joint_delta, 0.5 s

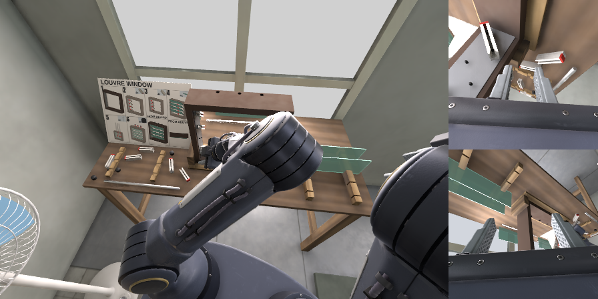R joints -65 39 -110 94 -133 -91 75, 425 -244 377, 22 39 -90, -87 50 0, 81. L joints -54 63 -62 115 -20 27 -39, 435 289 116, 13 65 -75, -89 -25 -37, 31. Torso joints 503. Base. Camera 42 29 750, 57 24 -78, 39 -92 0

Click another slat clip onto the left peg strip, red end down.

L650284567581424443291500 B500500500
